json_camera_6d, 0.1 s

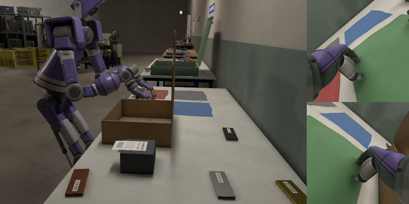R -60 44 1557, -1 97 25, 99 4 -9, 42, tips 15 19 125, 21 76 126, 4 75 126, -12 74 122. L -41 -13 1781, -1 97 25, -100 -3 9, 41, tips 15 -19 124, 21 -76 125, 4 -75 125, -12 -75 122. Base. Camera 1251, 1 -97 -25
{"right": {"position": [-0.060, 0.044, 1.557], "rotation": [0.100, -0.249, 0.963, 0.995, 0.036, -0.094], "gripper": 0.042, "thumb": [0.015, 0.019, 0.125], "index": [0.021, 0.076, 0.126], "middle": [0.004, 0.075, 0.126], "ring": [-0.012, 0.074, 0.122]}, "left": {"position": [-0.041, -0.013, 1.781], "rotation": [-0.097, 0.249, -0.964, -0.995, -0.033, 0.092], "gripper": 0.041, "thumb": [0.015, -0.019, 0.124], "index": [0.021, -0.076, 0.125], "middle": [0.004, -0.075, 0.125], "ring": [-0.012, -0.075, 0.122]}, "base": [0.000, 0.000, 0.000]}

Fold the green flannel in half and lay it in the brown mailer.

{"right": {"position": [-0.061, 0.046, 1.557], "rotation": [0.100, -0.248, 0.964, 0.995, 0.037, -0.094], "gripper": 0.033, "thumb": [0.015, 0.024, 0.125], "index": [0.021, 0.069, 0.126], "middle": [0.004, 0.069, 0.126], "ring": [-0.012, 0.069, 0.122]}, "left": {"position": [-0.041, -0.011, 1.781], "rotation": [-0.097, 0.250, -0.963, -0.995, -0.038, 0.091], "gripper": 0.035, "thumb": [0.015, -0.023, 0.124], "index": [0.021, -0.072, 0.125], "middle": [0.004, -0.071, 0.125], "ring": [-0.012, -0.070, 0.122]}, "base": [0.000, 0.000, 0.000]}
